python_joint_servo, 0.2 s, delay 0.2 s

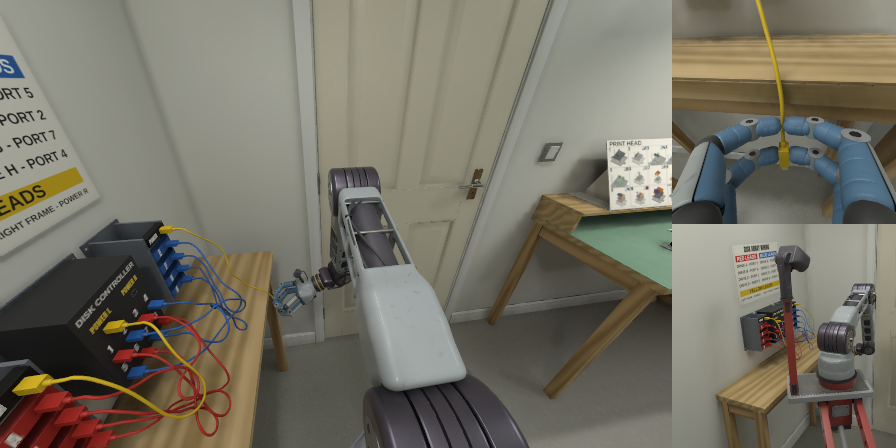R joints 32 70 95 77 72 -74, 838 -73 760, 38 85 -36, 91 -40 -1, 1, tips 18 -10 131, 18 8 131, -18 11 132, -18 -12 133. Torso joints 419. Base. Camera 277 132 1414, 65 -56 -51, -65 -76 0
arm.servo_j([0.553, 1.228, 1.657, 1.341, 1.252, -1.295])
arm.gripper.move(0.001)
arm.move_thumb(0.018, -0.010, 0.131)
arm.move_index(0.018, 0.008, 0.131)
arm.move_middle(-0.018, 0.011, 0.132)
arm.move_ring(-0.018, -0.012, 0.133)
torso.move(0.419)
base.move(0.000, 0.000, 0.000)

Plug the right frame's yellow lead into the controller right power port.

arm.gripper.move(0.026)
arm.move_thumb(0.018, -0.022, 0.131)
arm.move_index(0.018, 0.021, 0.131)
arm.move_middle(-0.018, 0.022, 0.130)
arm.move_ring(-0.018, -0.022, 0.131)
